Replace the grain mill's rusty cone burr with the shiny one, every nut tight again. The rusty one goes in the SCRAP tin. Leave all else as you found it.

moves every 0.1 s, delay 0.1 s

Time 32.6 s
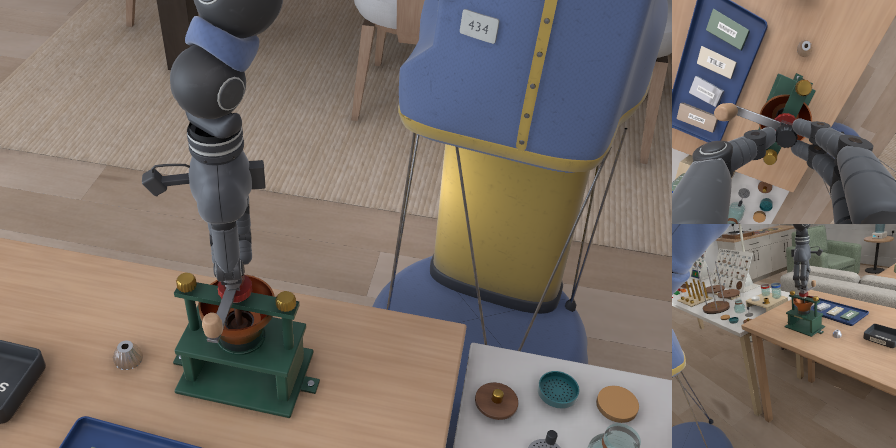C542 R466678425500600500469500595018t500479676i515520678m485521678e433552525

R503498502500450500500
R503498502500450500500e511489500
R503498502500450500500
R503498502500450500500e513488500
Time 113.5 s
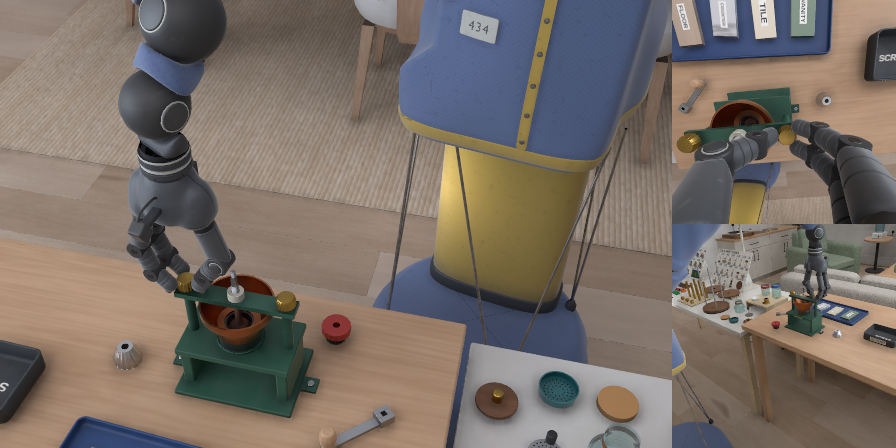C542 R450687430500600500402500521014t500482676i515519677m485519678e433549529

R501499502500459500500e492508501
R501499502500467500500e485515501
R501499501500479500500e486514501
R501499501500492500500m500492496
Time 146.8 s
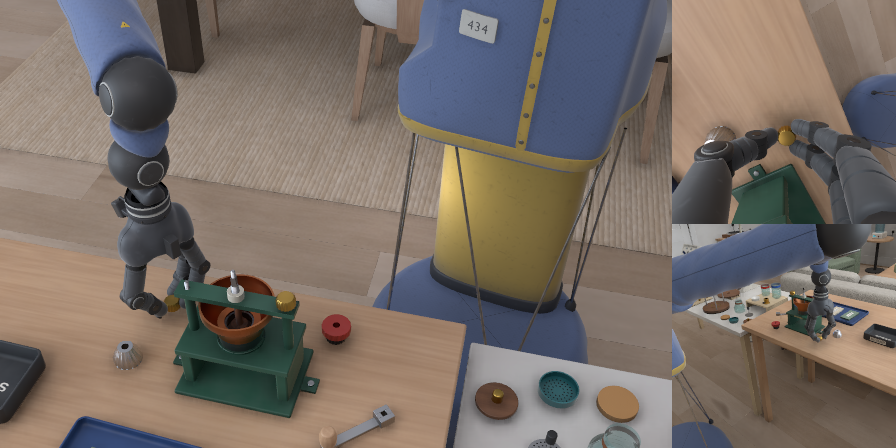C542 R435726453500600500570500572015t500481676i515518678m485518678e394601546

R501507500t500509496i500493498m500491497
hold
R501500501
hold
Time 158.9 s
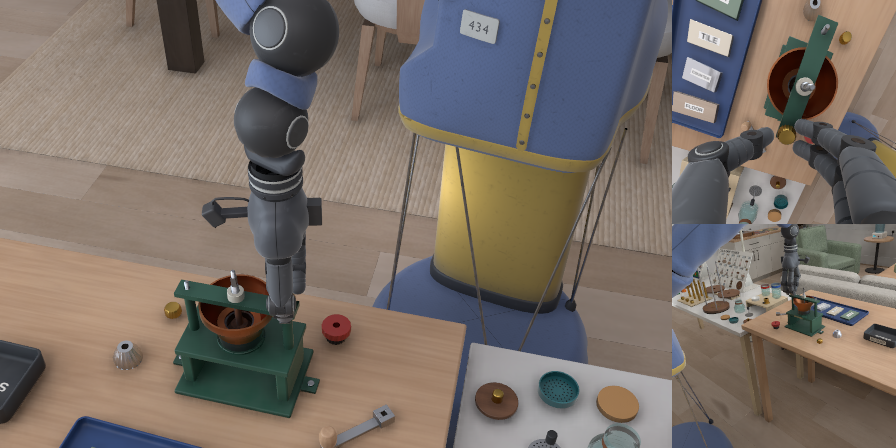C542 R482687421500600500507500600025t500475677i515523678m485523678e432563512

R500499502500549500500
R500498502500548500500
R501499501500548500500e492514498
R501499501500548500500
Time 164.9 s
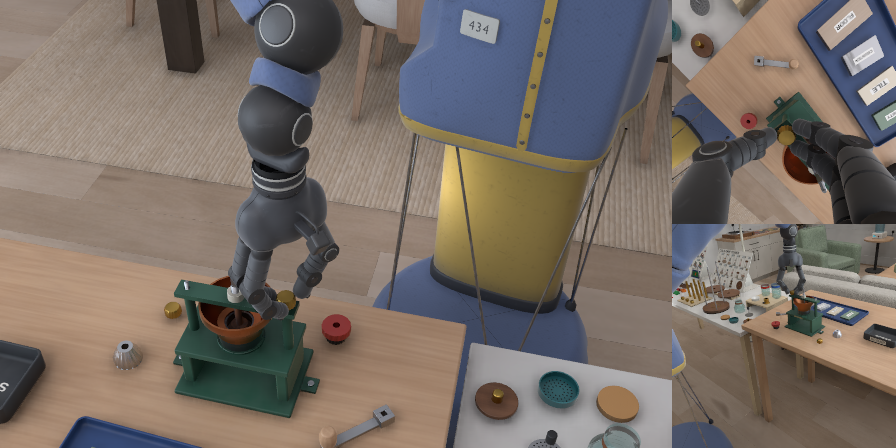C542 R483687422500600500414500449019t500479676i515520678m485520678e440553514

R502498499500544500500t500499500
R502499499500548500500t500498500m500501500
R502499499500549500500i500501500
R501499499500549500500m500501500
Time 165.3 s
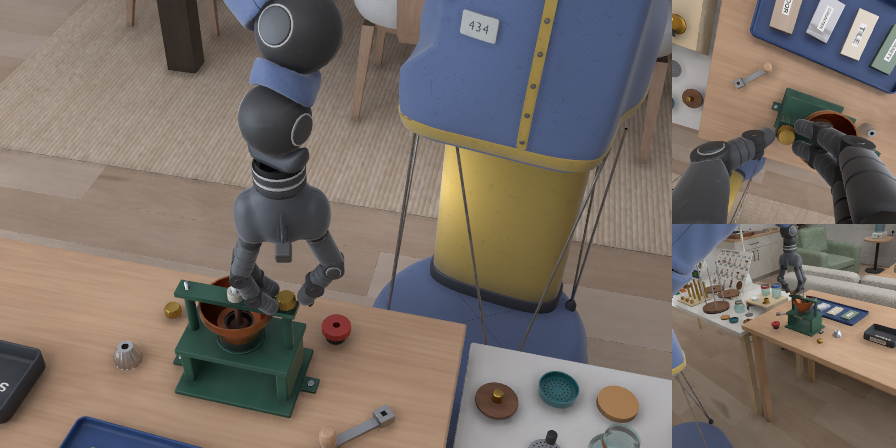C542 R483687422500600500400500507023t500477677i515522678m485522678e434560513

R500498499500549501500e492513496
R501499499501549501500
R501499499500549500500e493513496
R500499500500547500500
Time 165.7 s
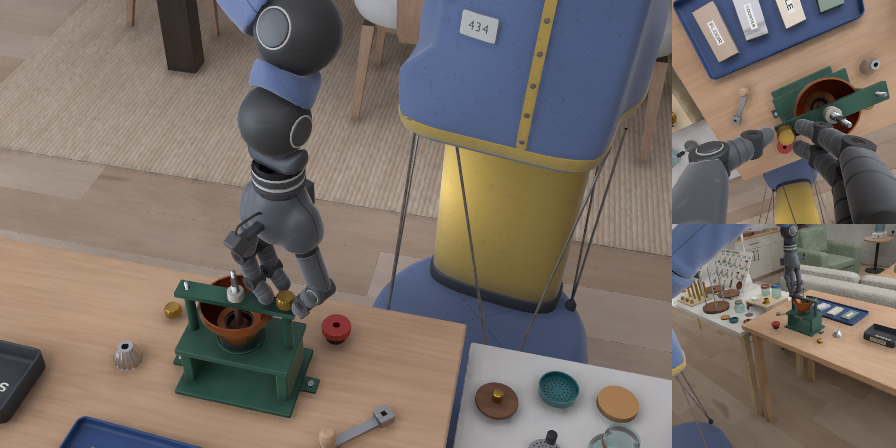C542 R483687421500600500438500579025t500475677i515523678m485523678e429567511

R500499501500545500500e494509498
R500499500500544500500e498504499
R501499500500546500500
R500498501500548500500e494511498
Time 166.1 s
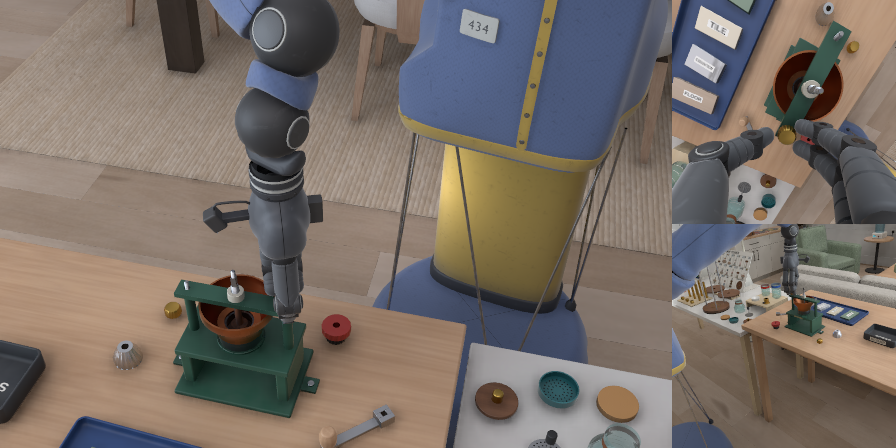C542 R482687421500600500502500600025t500475677i515523678m485523678e427570511

R499499501500548500500
R500499501500549500500
R501499501501549500500e494512497
R501498502501549500500
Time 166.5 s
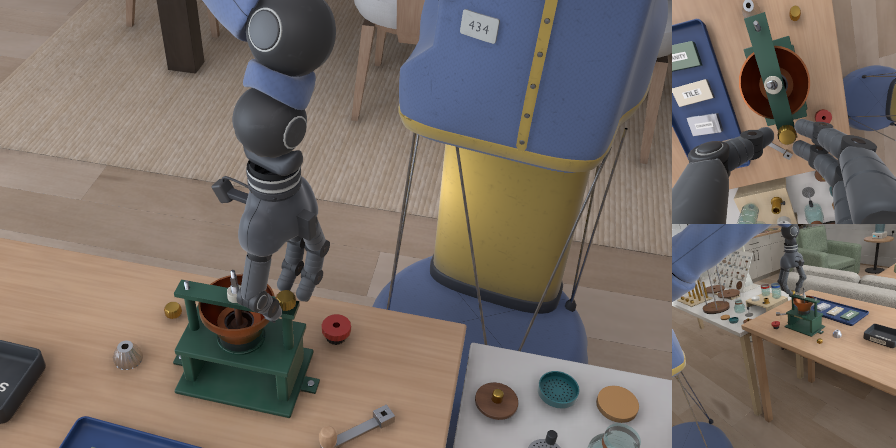C542 R482687421500600499568500573025t500475677i515523678m485523678e424574511

R501498502500548501500
R500499502500549501500e494511498
R501499502500549500500
R501498502500549500500e495511498
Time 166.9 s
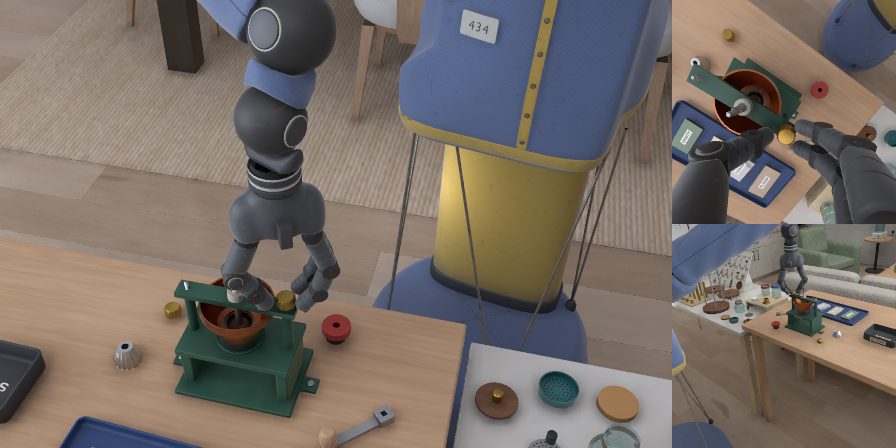C542 R482687422500600500598500518025t500475677i515523678m485523678e422577510

R502499502500548500500
R502499501500548500500e496510498
R502499501501547500500
R503498501500545500500e500500500
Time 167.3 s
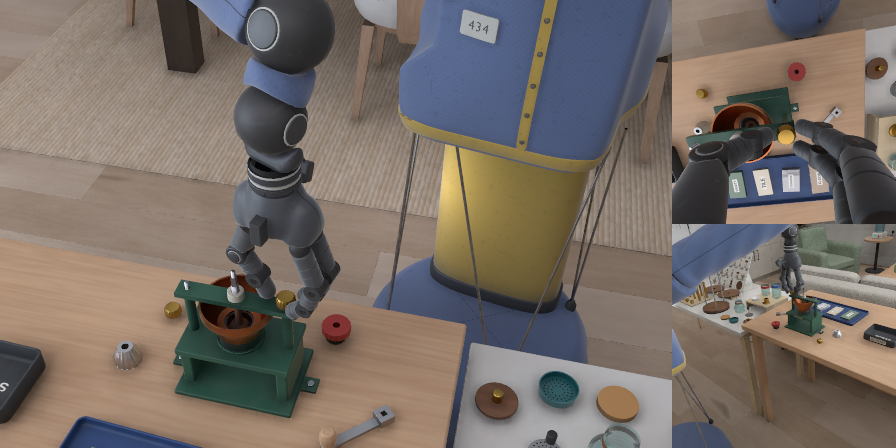C542 R482687422500600500585500448025t500475677i515523678m485523678e420581510

R502499502500545500500e502493502
R502499502500547500500e500498501
R503499501500546500500t500505500i500496500m500496500e498504499
R502500501500538500500e500501500
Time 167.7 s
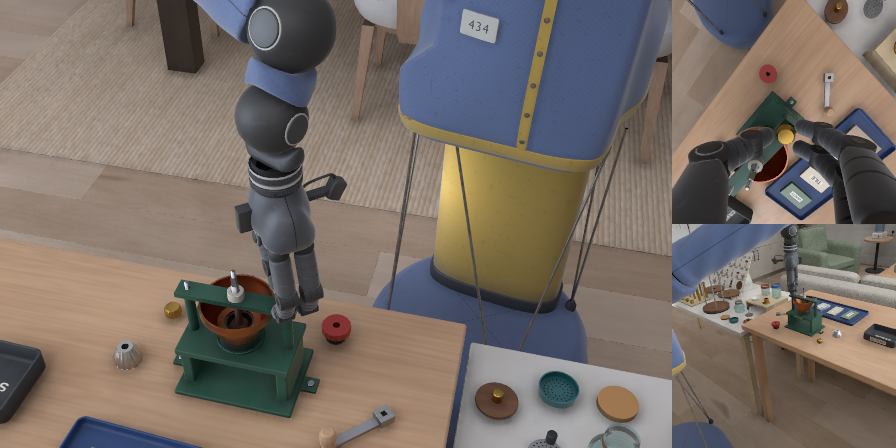C542 R482687423500600500532500405025t500475677i515523678m485523678e421580510

R502500501500528500500t500505500i500496500
R502500501500515500500t500501500i500496500m500496500
R502500500500502500500t500503499i500499500m500499500
R501499500500488500500t500507497i500496498m500496498
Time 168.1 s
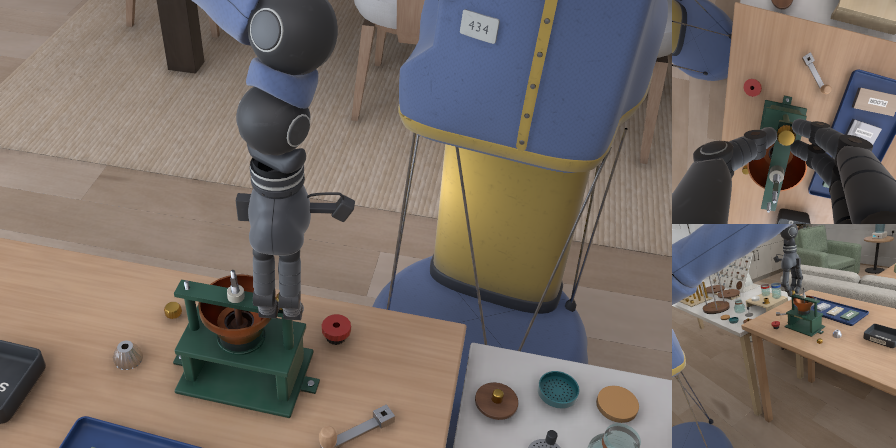C542 R482688423500600500490500401017t500479677i515519678m485519678e421581510

R501499501500475500500t500512495i500493497m500493497e501496501
R500499500500464500500
R500498500500456500500t500510496m500495498e504492502
R500498499500452500500m500494498
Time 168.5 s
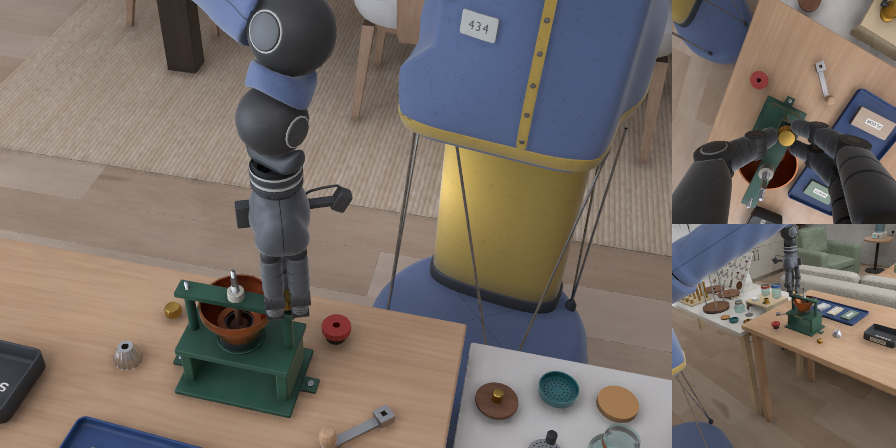C542 R482688423500600500531500405014t500481676i515518677m485517677e422578510

R500498499499452500500e504492502
R501498499499452500500t500510496
R501498499500452500500e505491501
R501498499500452500500
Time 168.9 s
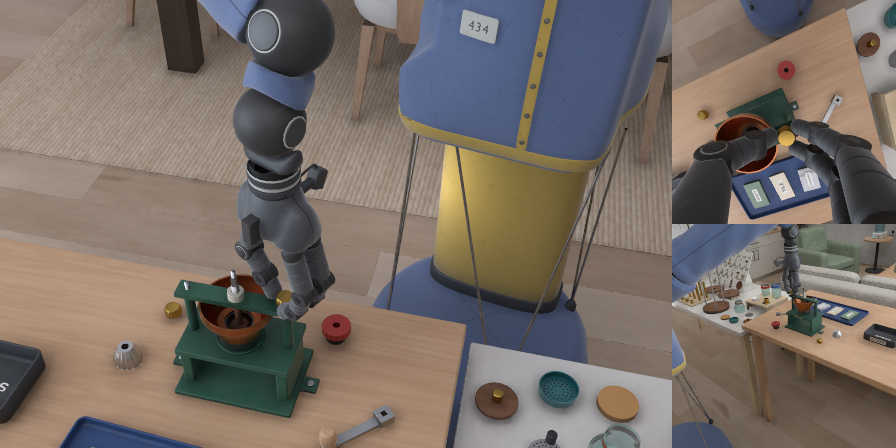C542 R482688423500600500581500442014t500481676i515518677m485517677e423575511

R501498499500452500500e506491500
R501498499499452500500
R502498499499452500500e507490500
R502498499500452500500
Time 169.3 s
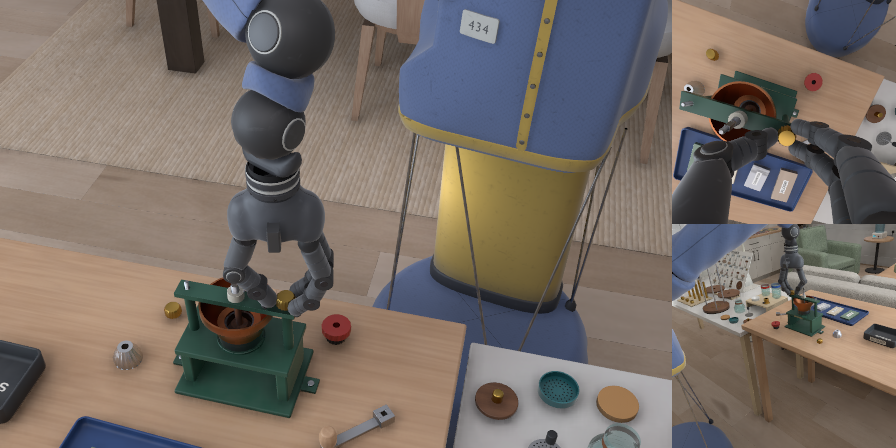C542 R481688422500600500598500519014t500481676i515518677m485517677e427569512

R502498499500452501500
R503498499499452500500e508490500
R503498499499452500500
R503498500500452500500e509489500
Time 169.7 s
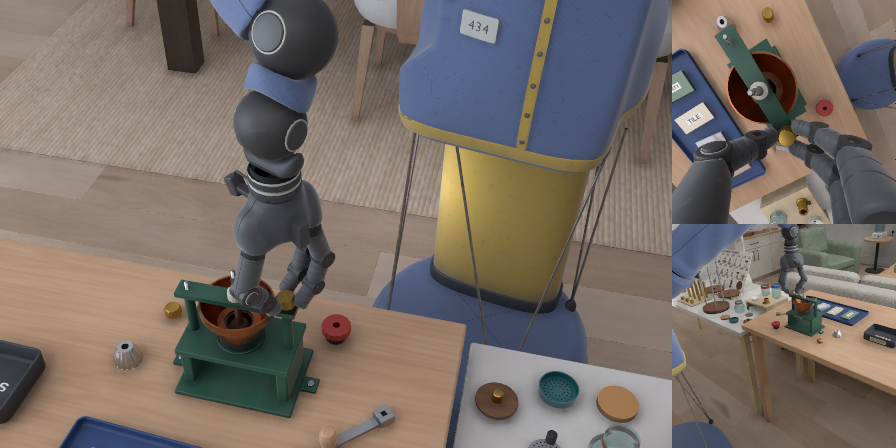C542 R482688421500600500561500579014t500482676i515518677m485517677e431564512

R503498500500451500500
R503498500500450500500e510489500
R503498501499450500500
R503498501499450500500e510488502
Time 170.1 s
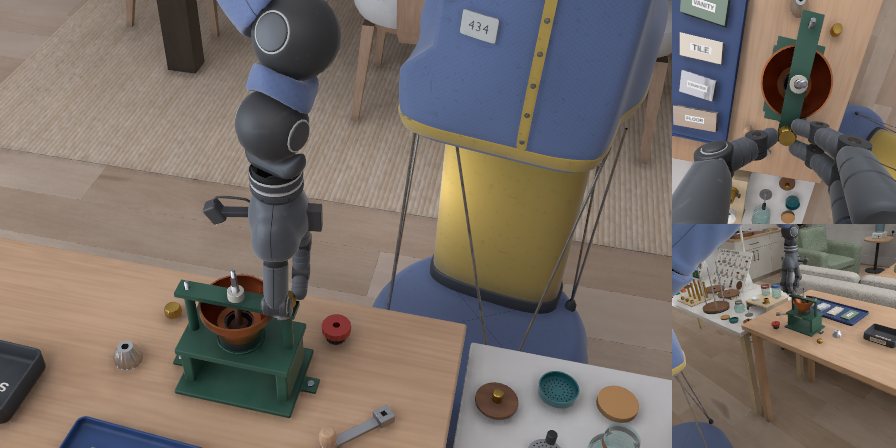C542 R482688421500600500500500600014t500482675i515518677m485517677e435560512

R502498501500449500500
R502498501500450500500
R502498502500450500500e511488501
R502498502499450500500
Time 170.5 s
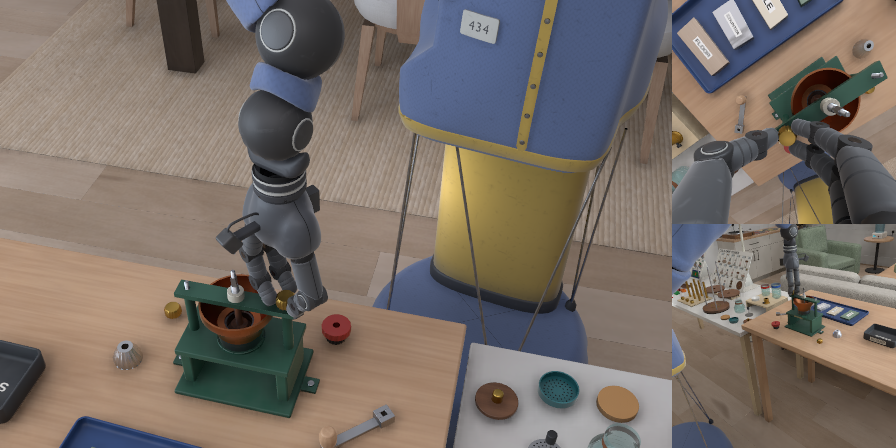C542 R483688421500600500425500566014t500482675i515518677m485518677e441552513

R501498502499451500500e512488502
R501498502500450500500
R501498502500449500500
R500498502500452500500
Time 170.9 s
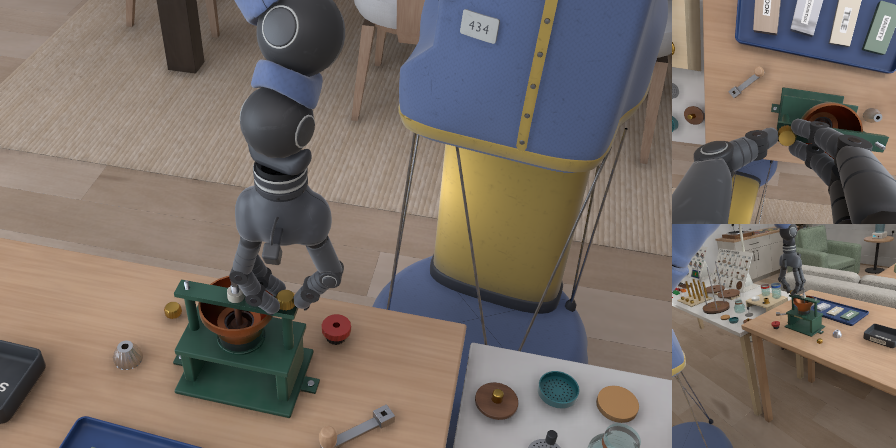C542 R483688422500600500400500507014t500482675i515518677m485518677e446548513

R500498501500460500500e499501500
R501498501500471500500e488511498
R501498500500485500500
R501498500
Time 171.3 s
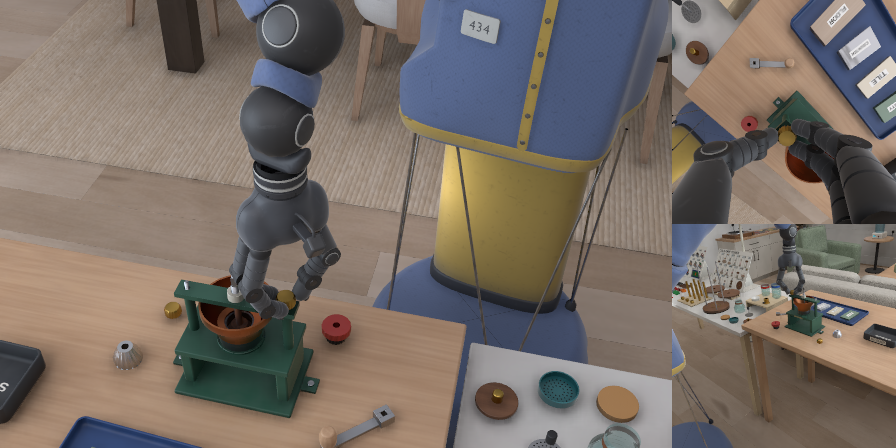C542 R483688423500600500415500447014t500482676i515518677m485517677e445547514

R501498500500500500500
R501498500
Rt500507498i500495499m500496499
Rt500502500i500498500m500499500e493508498
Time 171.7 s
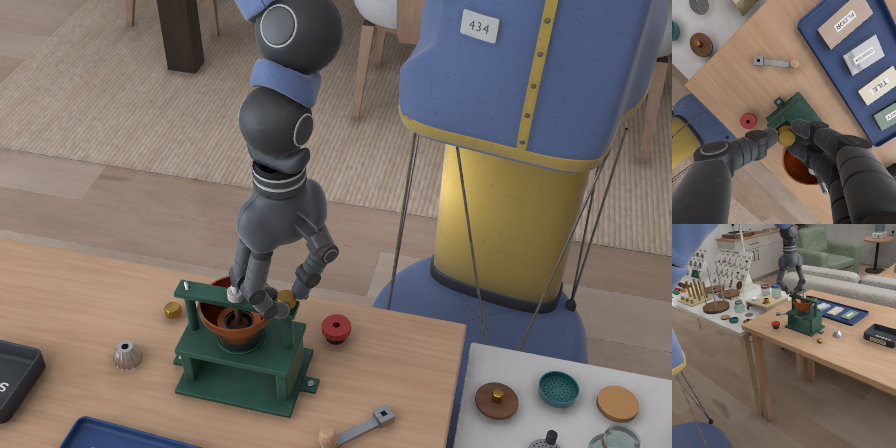C542 R483688423500600500416500446014t500481676i515518677m485517677e445548514

Rt500499500i500501500m500501500e490511498
R501498500500501500500t500498500i500502500m500502500
R502497500500504500500t500498500i500503500m500503500
R502497500500513500500t500499499
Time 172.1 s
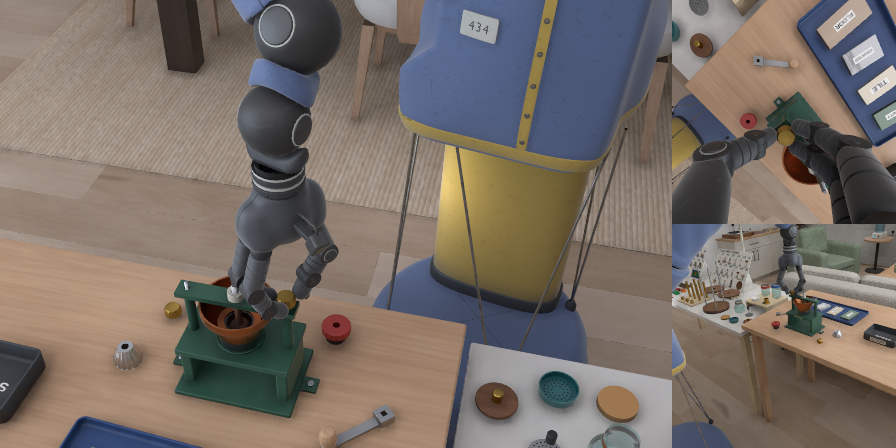C542 R483687422500600500415500447018t500479676i515520678m485519677e443550514

R502498500500525500500
R502499500500537500500
R501499499500546500500
R501499499501549501500e490514495
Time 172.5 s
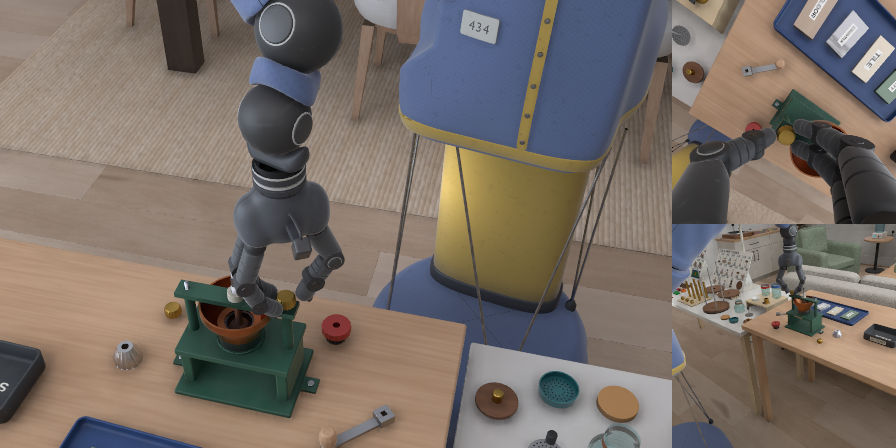C542 R483687422500600500402500479021t500478676i515521678m485521678e440553514

R502498499501549501500t500499501
R502499499500550500500m500501500e490514496
R500499499500551500500t500498501i500501500
R500498500500550500500t500499500
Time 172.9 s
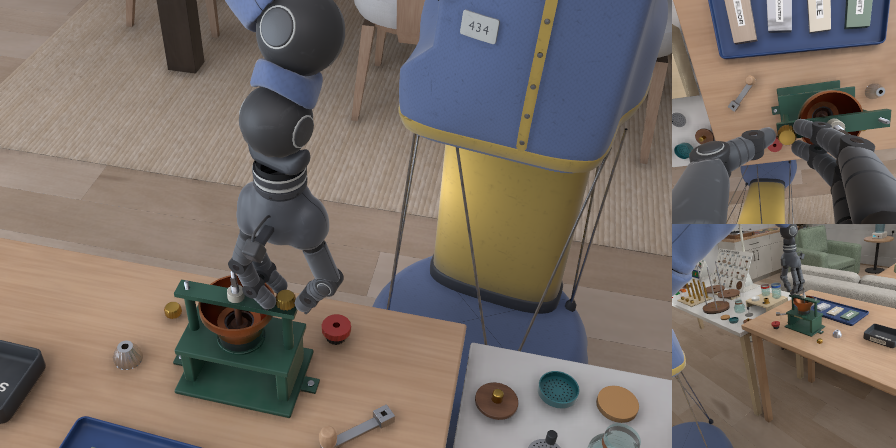C542 R483687422500600500414500551022t500477676i515522678m485521678e435558512

R500499500500549501500t500499500m500501500e490514496
R500499500500549501500t500499500i500501500
R501499500500550500500m500501500e491514497
R500499500500550500500
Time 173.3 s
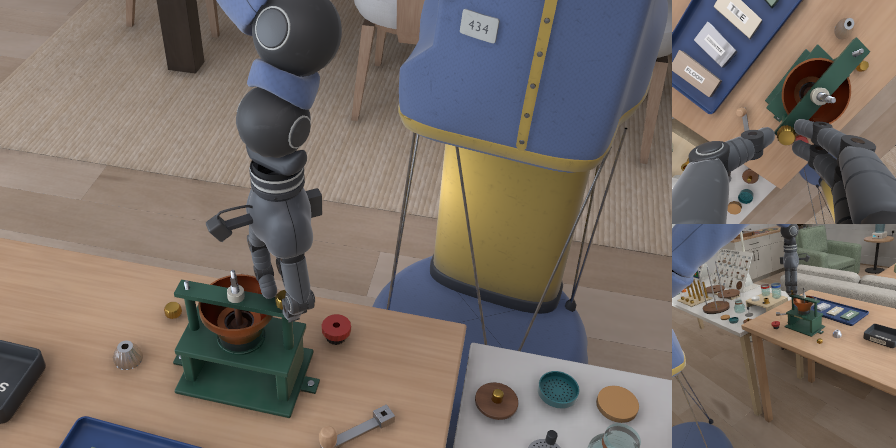C542 R483687421500600500471500596024t500476676i515522678m485522678e431564512

R500498500500550500500
R500499501500550500500e492513497
R500499501500549500500
R501499501501548500500
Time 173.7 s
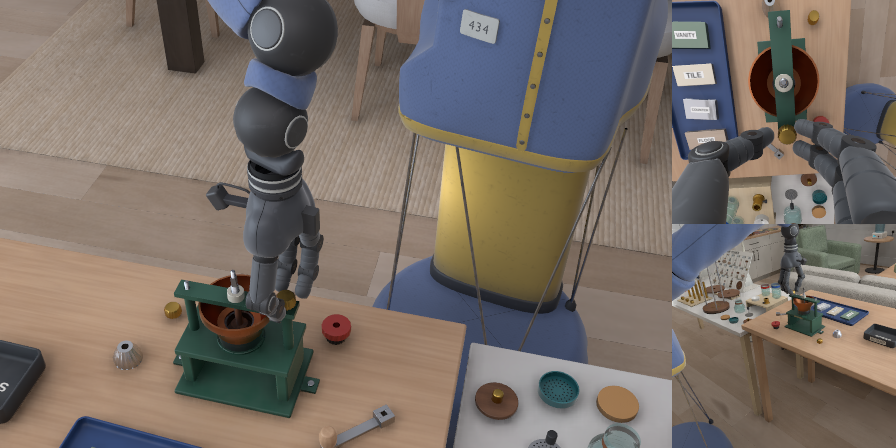C542 R482687421500600499553500585025t500476676i515523678m485523678e426571511

R501499502501548500500e494512497
R501499502500547501500
R501499502500548501500
R501499502500548500500e494512499
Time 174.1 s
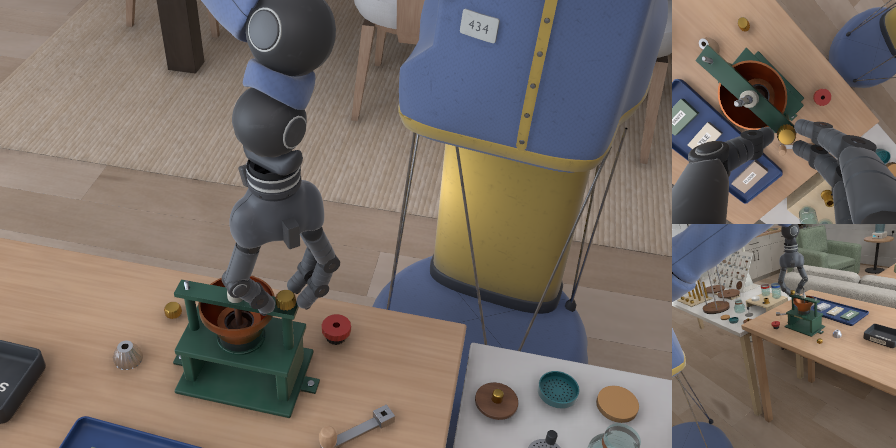C542 R482687422500600500593500537025t500476676i515523678m485523678e424574511

R500498501500548500500
R501498502500547500500
R502499502500547500500e494510499
R503499502500548500500
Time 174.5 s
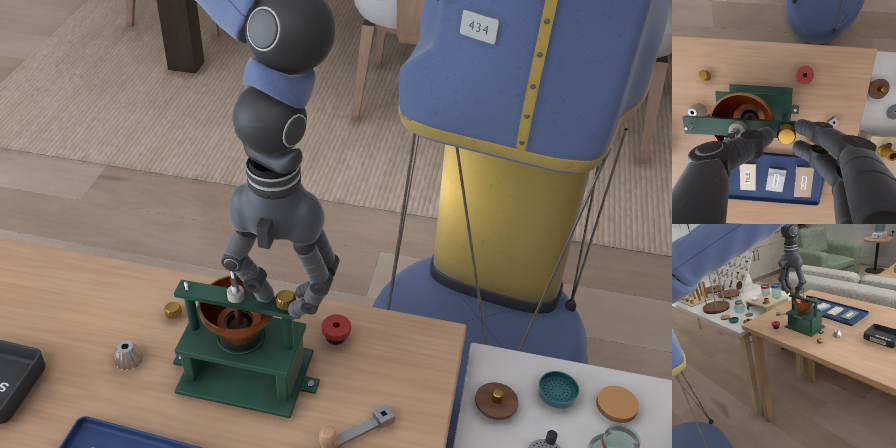C542 R481687422500600500591500459025t500476676i515523678m485523678e421579510

R503498502500548500500
R502499502501547500500e495511498
R502499501500545500500e499503499
R503500501500543500500t500503500i500497500m500498500e501498500
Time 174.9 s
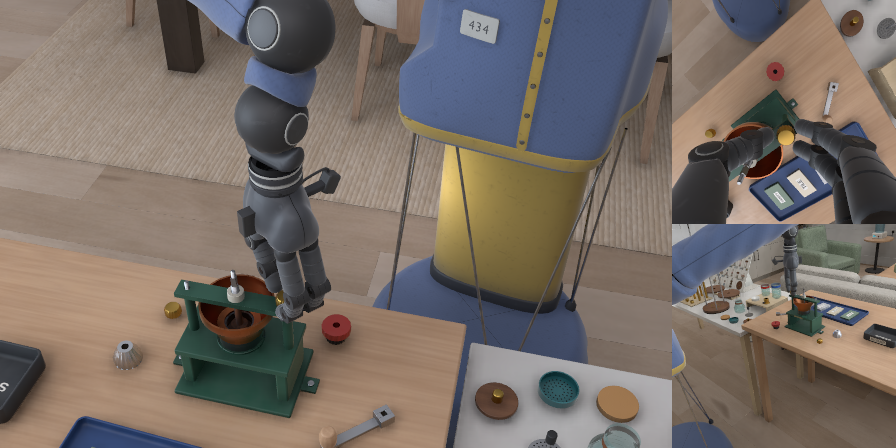C542 R482687423500600500542500409025t500476676i515523678m485523678e420582510

R503499501500537500500t500504500i500496500m500496500e503495500
R502499500500530500500t500504500i500496500
R502499500500518500500t500504500i500496500m500496500
R501500501500506500500t500500501i500500501m500499500
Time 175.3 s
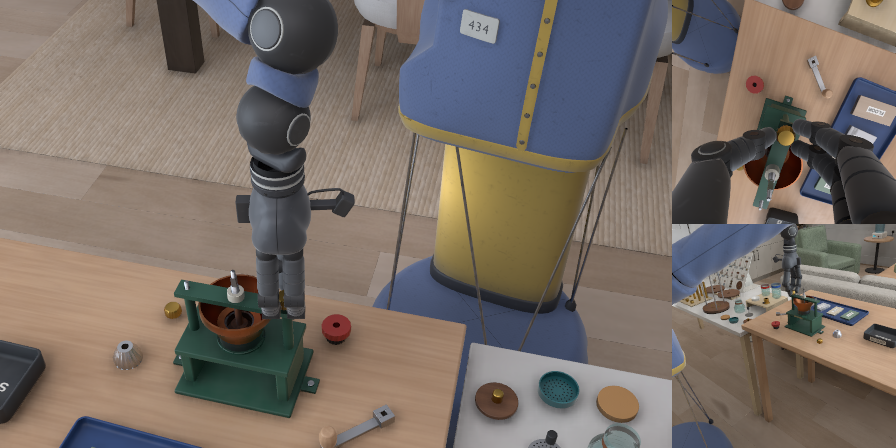C542 R482687423500600500492500400018t500479677i515520678m485520678e420581509

R501499500500491500500t500504498i500498499m500498499e501498501
R501499500500478500500t500508497i500495498m500495498
R501498500500465500500t500512495i500491496m500493497
R500499500500457500500i500493498e502493502
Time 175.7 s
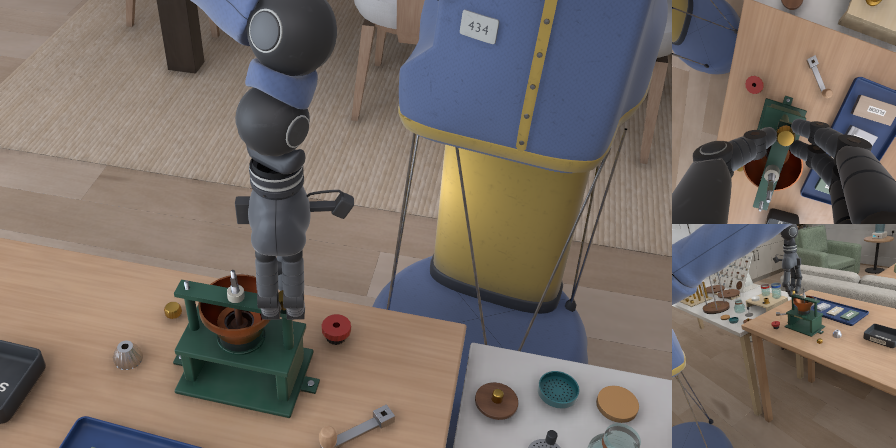C542 R482688423500600500512500401016t500480676i515518677m485518677e421580510

R500499500500453500500t500511496i500493498m500493498
R500498499499452500500e504491502
R500498499499452500500
R500498499500452500500
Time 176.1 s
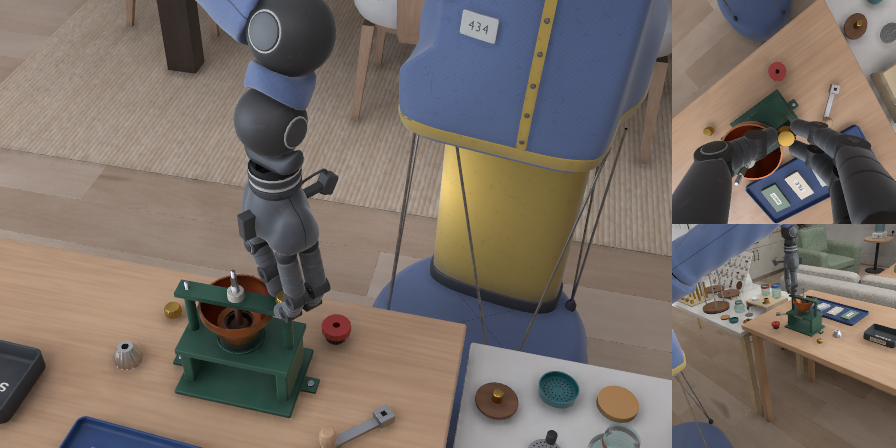C542 R482688423500600500573500432014t500481676i515517677m485517677e423575511

R500498499500452500500e506491500
R501498499500452500500
R502498499499452500500e507490500
R502498498499452500500
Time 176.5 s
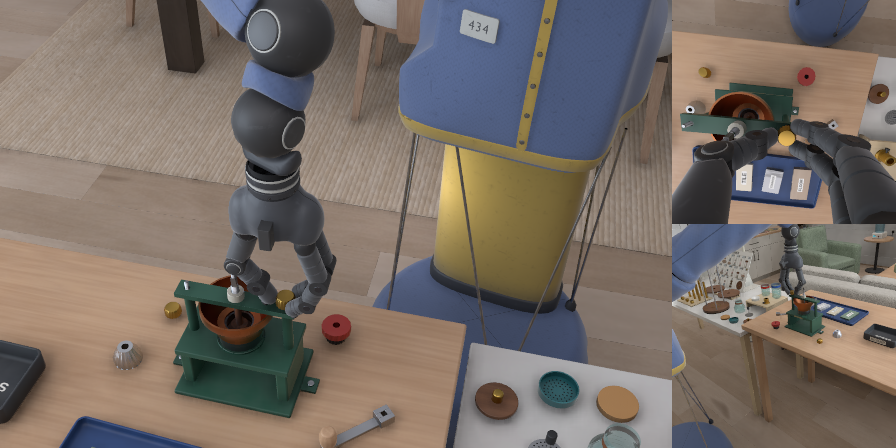C542 R481688422500600500600500498014t500481676i515518678m485517677e426571511

R502498499499452500500
R502498499500452500500e508490500
R502498499500452501500
R503498499499452501500e509489500
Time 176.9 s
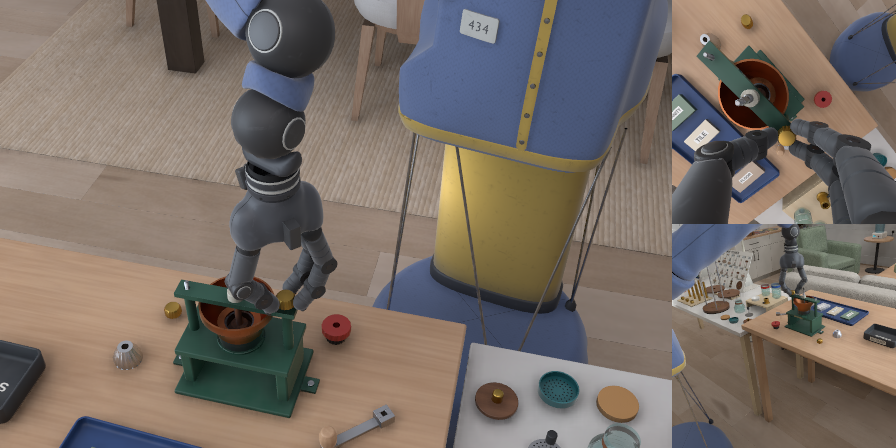C542 R482688422500600500577500564014t500482676i515518678m485518677e430566511

R503498500499451500500
R503498500500450500500e509489500
R503498500500450500500
R503498500500450500500e510488500
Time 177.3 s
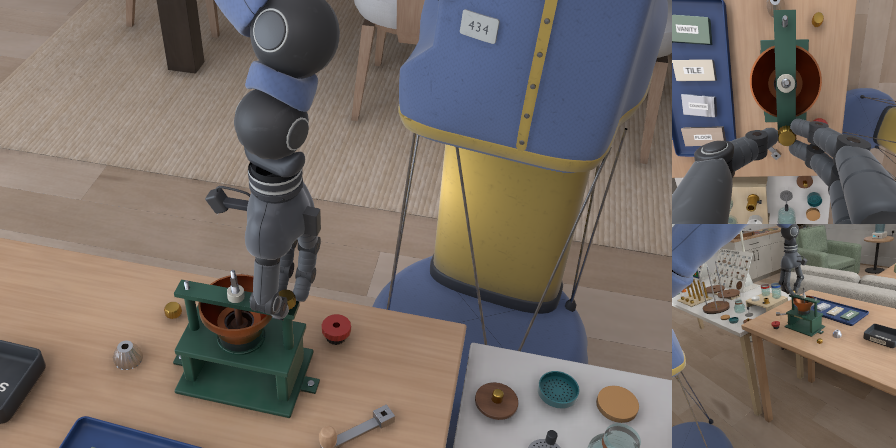C542 R482688421500600500522500597013t500482676i515518678m485518677e433562512

R503498501500450500500i500491497
R503498501499450500500e510488501
R502498501499450500500
R502498502500450500500
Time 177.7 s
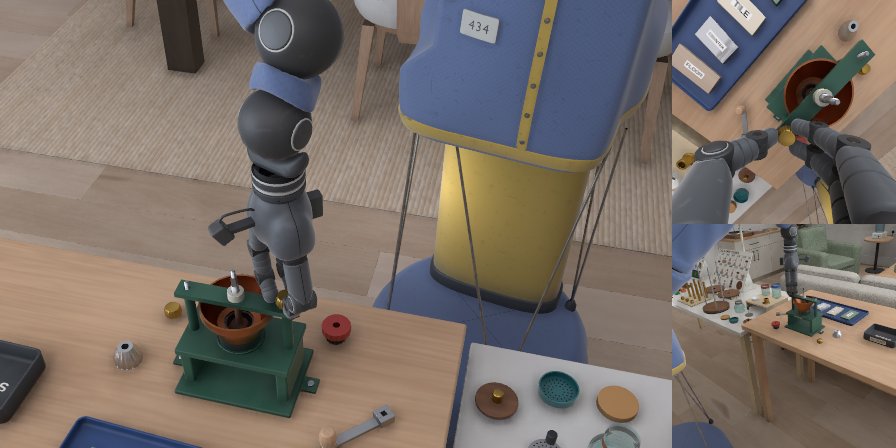C542 R483688421500600500450500587013t500482676i515518678m485518677e438556512

R502498502500450500500e512488501
R502498502500450500500
R502498502500450500500
R501498502500450500500e513488501
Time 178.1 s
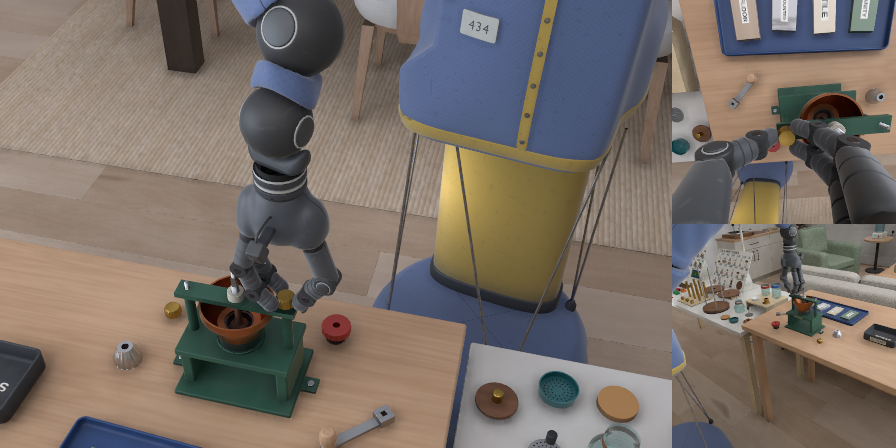C542 R483688422500600500402500520013t500482676i515518678m485518677e444549513

R501498502500451499500
R501498502500458500500e500500501
R500498501500468500500e488511500
R501498501500482500500
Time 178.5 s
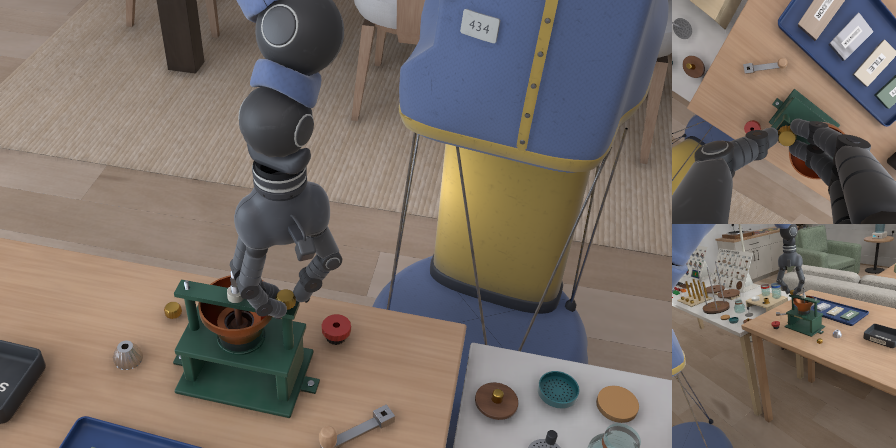C542 R483687422500600500411500455013t500482676i515518678m485518677e446548514

Re493506499
R502498500500499500500
R501498500
hold
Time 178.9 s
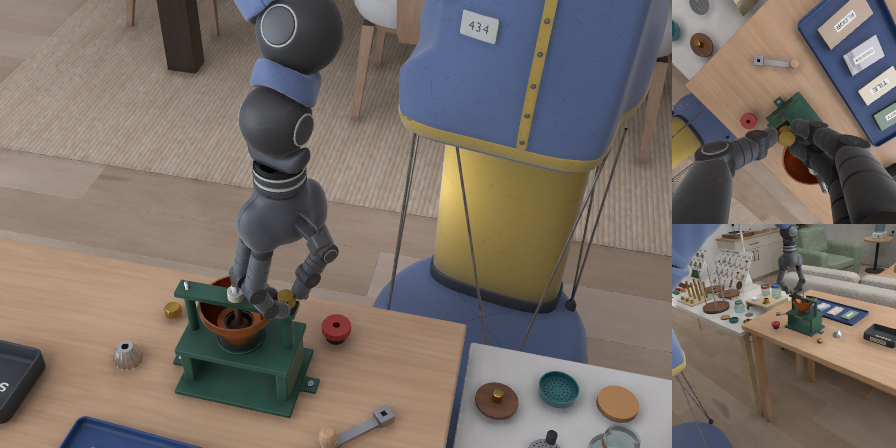C542 R483687423500600500416500445013t500482676i515517678m485518677e444549514

Rt500508497i500494497m500495498
Rt500503499i500497499m500498499
Rt500499500i500501500m500501500e492508499
R501498501500501500500t500498500i500502500m500502500
R501498500500502500500t500497500i500503500m500503500
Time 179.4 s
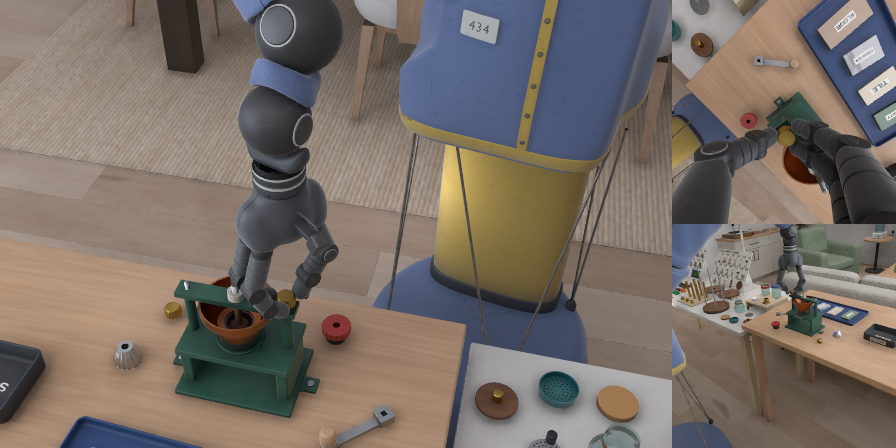C542 R483687423500600500416500446017t500480676i515519678m485519677e442551514

R502497500500511501500t500497500i500503500m500503500
R502498500500522501500
R502499500500535500500
R502499499500545500500t500499500i500501500
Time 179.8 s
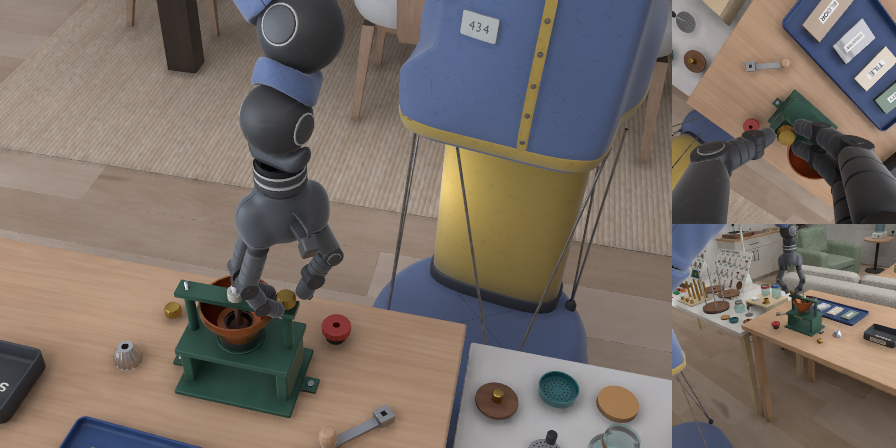C542 R483687422500600500403500475022t500477676i515522678m485522678e440553513

R501499499500550500500i500501500e488514496
R501499499500550500500t500499500i500501500m500501500
R501499499500549500500t500499500i500501500
R500499499500549501500e490515497
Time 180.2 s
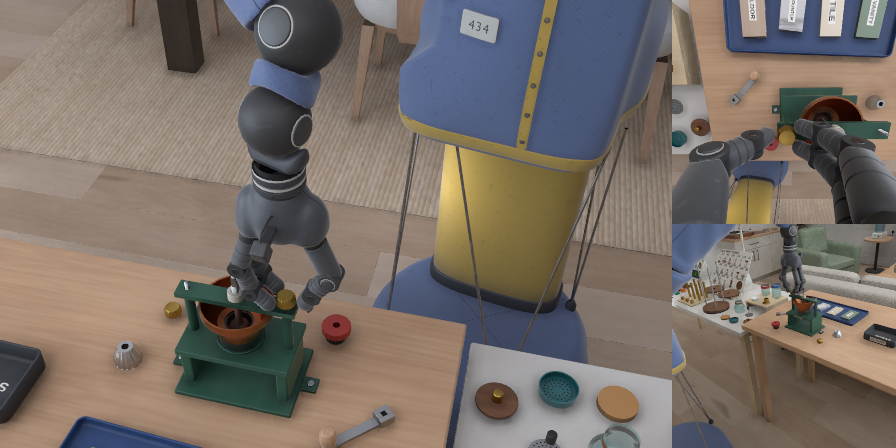C542 R483687422501600500412501547024t500476676i515523678m485523678e434559512

R501499499500550501500
R501498500500550500500
R500498500500550500500e490513497
R499499500500550500500
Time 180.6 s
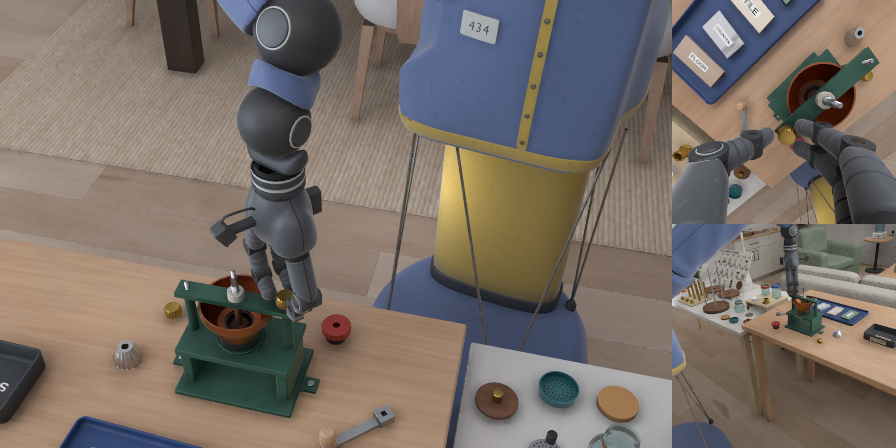C542 R483687421500600500459500591025t500476676i515523678m485523678e431564512

R501499500500550500500
R500499501501550500500e493514497
R500498501501550500500
R501499501500549501500e493512498
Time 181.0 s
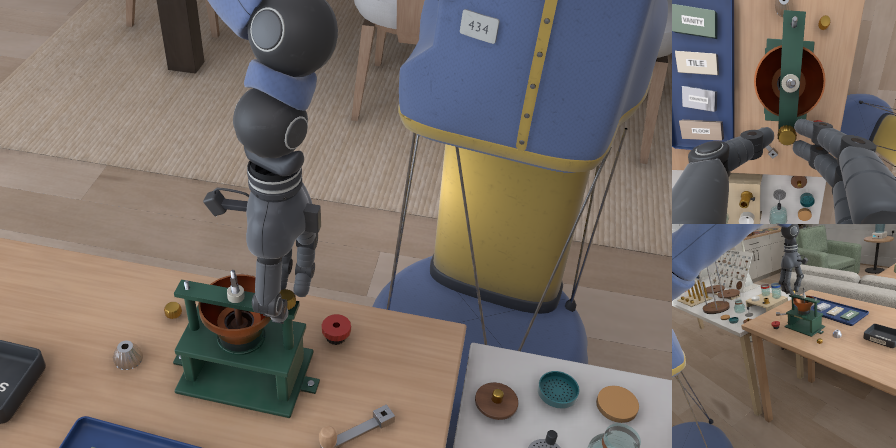C542 R482687421500600500542500591025t500476676i515523678m485523678e427570511

R500499501500548501500
R500498501500548500500e493512498
R500499502500548500500
R501499502500548500500e494512498
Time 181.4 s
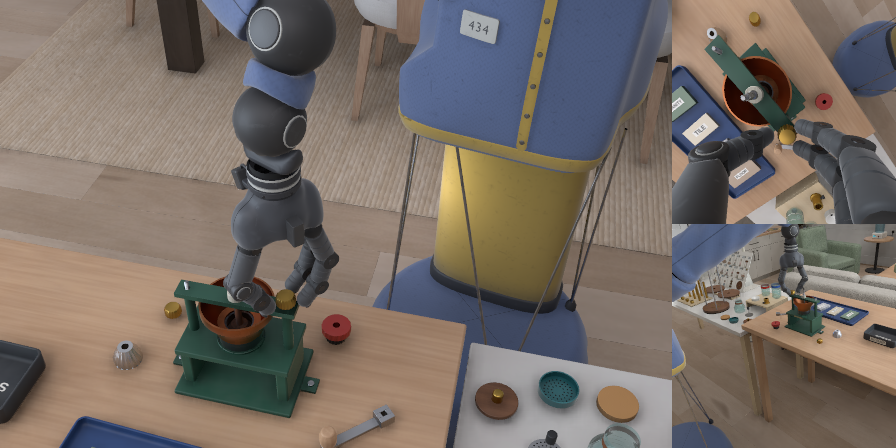C542 R482687421500600499588500548025t500476676i515523678m485523678e425573511

R501499502500548500500
R501498502500548500500e494511498
R502499502501548500500
R502499502501547500500e496510497
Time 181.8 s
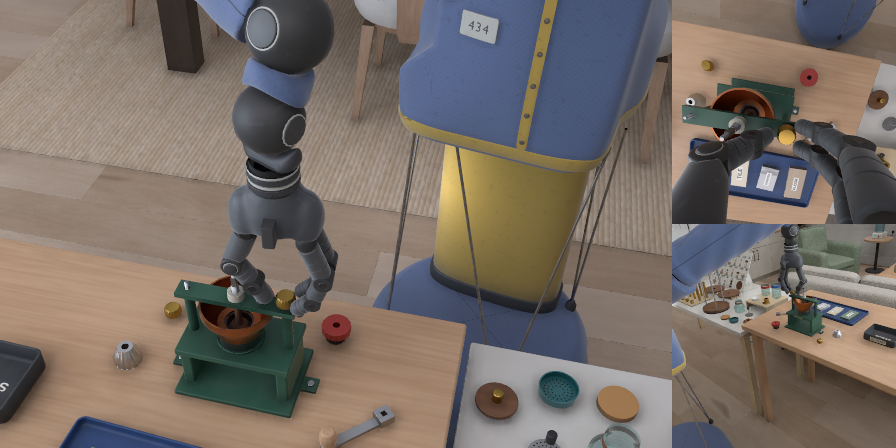C542 R481687422500600500595500469025t500476676i515523678m485523678e421579510

R502499501500547500500
R502498502500548500500e495510499
R503499502500548500500
R503499501500546500500e499503499
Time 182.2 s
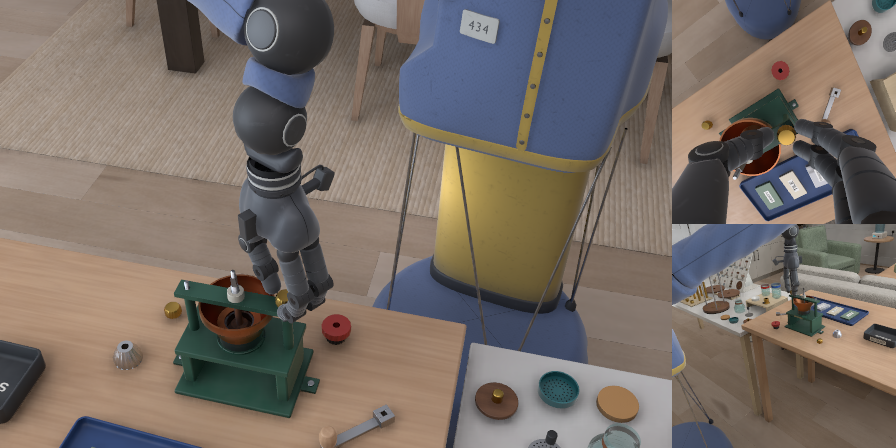C542 R482687423500600500559500419025t500476676i515523678m485523678e420582510

R502500501500544500500t500501500i500498500m500499500e500500500
R502498501500539500500t500505500i500495500m500496500e502497500
R502499501500532500500
R502499500500520500500t500505500i500495500m500496500e500502499
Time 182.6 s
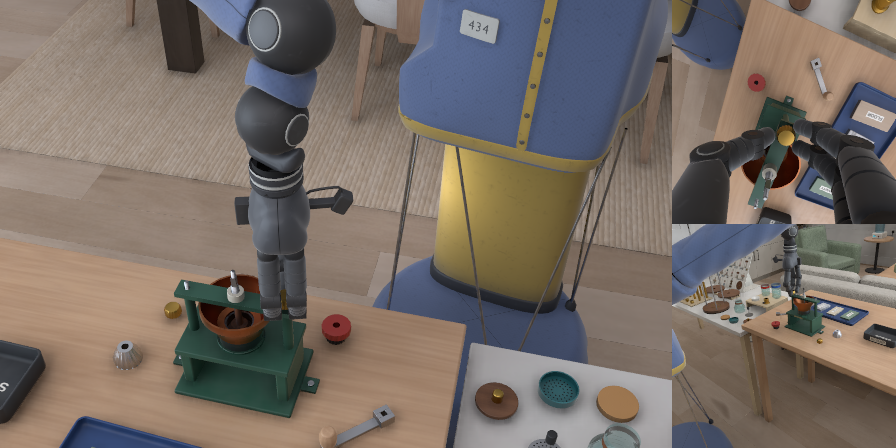C542 R482687423500600500496500400019t500479677i515520678m485520678e420582510

R502499500500508500500t500500501m500496500
R502498500500494500500t500503499i500498499m500499500
R501499501500481500500t500508497i500496498m500496499
R500499501500468500500t500510496i500494498m500496498e501496501
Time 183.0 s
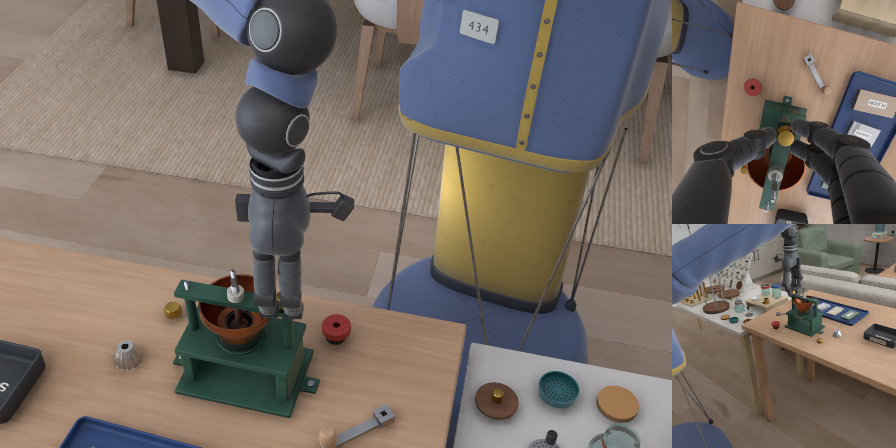C542 R482687423500600500502500400016t500480677i515518678m485518678e421581510

R500498500500458500500t500508497i500495498
R500498500500453500500t500509497i500494498m500495498e504492501
R500498499499452500500t500510496i500493497
R500498499499452500500i500492497m500494498e504491502
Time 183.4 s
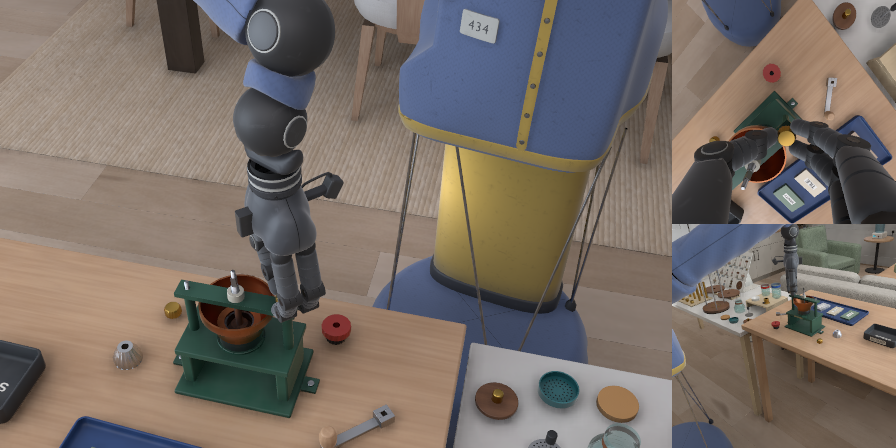C542 R482688423500600500556500417014t500481676i515518678m485518677e422578510

R501498499500452500500t500511496i500491497
R501498499500452500500m500493498
R501497499499452500500e506491501
R501497499499452500500
